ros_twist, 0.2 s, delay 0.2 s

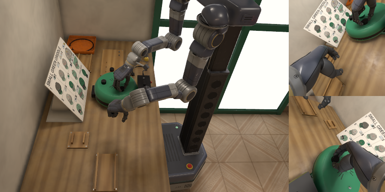R 412 32 123, 0 0 -100, 90 44 0, 20, tips 14 30 124, 24 64 125, 6 64 126, -10 43 56, -22 41 51. L 456 279 163, 0 0 -100, -72 70 0, 41, tips 15 -19 125, 24 -74 125, 6 -75 125, -10 -40 66, -21 -39 59. Base. Camera 544 1090 1092, -17 -70 -69, -98 17 8

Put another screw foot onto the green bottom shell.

right_twist: {linear: {x: 0.004, y: 0.000, z: 0.000}, angular: {x: 0.00, y: 0.00, z: -2.02}}
right_gripper: {position: 0.005}
right_thumb: {thumb_x: 0.000, thumb_y: 0.000, thumb_z: 0.000}
right_index: {index_x: 0.000, index_y: 0.000, index_z: 0.000}
right_middle: {middle_x: 0.000, middle_y: 0.000, middle_z: 0.000}
right_ring: {ring_x: 0.000, ring_y: 0.000, ring_z: 0.000}
right_little: {little_x: 0.000, little_y: 0.000, little_z: 0.000}
left_twist: {linear: {x: 0.000, y: 0.000, z: 0.000}, angular: {x: 0.00, y: 0.00, z: 0.00}}
left_gripper: {position: 0.041}
left_thumb: {thumb_x: 0.000, thumb_y: 0.000, thumb_z: 0.000}
left_index: {index_x: 0.000, index_y: 0.000, index_z: 0.000}
left_middle: {middle_x: 0.000, middle_y: 0.000, middle_z: 0.000}
left_ring: {ring_x: 0.000, ring_y: 0.000, ring_z: 0.000}
left_little: {little_x: 0.000, little_y: 0.000, little_z: 0.000}
cmd_vel: {linear: {x: 0.000, y: 0.000}, angular: {z: 0.00}}
